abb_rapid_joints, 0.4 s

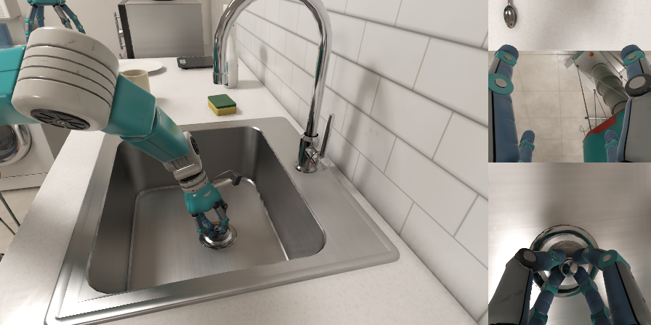R joints 87 99 -125 109 -115 50 44, 341 -611 23, 9 -36 -93, -99 5 -12, 16, tips 0 -15 123, 14 0 123, 0 15 123, -15 0 123. L joints 120 24 -69 70 -65 103 -14, 417 -29 380, 0 0 -100, 0 -100 0, 126, tips 0 73 123, 73 0 123, 0 -73 123, -73 0 123. Torso joints 366. Camera -59 -917 540, 72 43 -55, 52 -85 2
T_ROB_R: MoveAbsJ [87.1,99.4,-125.1,109.0,-115.1,50.4,44.1], vmax, fine, tool0;
T_ROB_R: g_MoveTo 16.2;
T_ROB_R: Set_thumb [0.0,-15.1,122.6];
T_ROB_R: Set_index [14.3,0.0,122.6];
T_ROB_R: Set_middle [0.0,14.5,123.0];
T_ROB_R: Set_ring [-15.4,0.0,122.6];
T_ROB_L: MoveAbsJ [119.9,24.0,-69.0,70.1,-65.5,103.4,-13.6], vmax, fine, tool0;
T_ROB_L: g_MoveTo 126.1;
T_ROB_L: Set_thumb [0.0,72.7,123.1];
T_ROB_L: Set_index [72.8,0.0,123.1];
T_ROB_L: Set_middle [0.0,-72.8,123.1];
T_ROB_L: Set_ring [-72.8,0.0,123.1];
Set_torso [365.7];

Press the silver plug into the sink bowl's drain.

T_ROB_R: MoveAbsJ [86.4,98.7,-125.3,108.4,-115.3,49.5,44.5], vmax, fine, tool0;
T_ROB_R: g_MoveTo 1.4;
T_ROB_R: Set_thumb [0.0,-9.7,120.0];
T_ROB_R: Set_index [8.2,-1.0,119.9];
T_ROB_R: Set_middle [-1.0,7.6,120.0];
T_ROB_R: Set_ring [-7.9,-1.0,120.3];
T_ROB_L: MoveAbsJ [119.9,23.8,-69.1,69.8,-65.5,103.4,-13.8], vmax, fine, tool0;
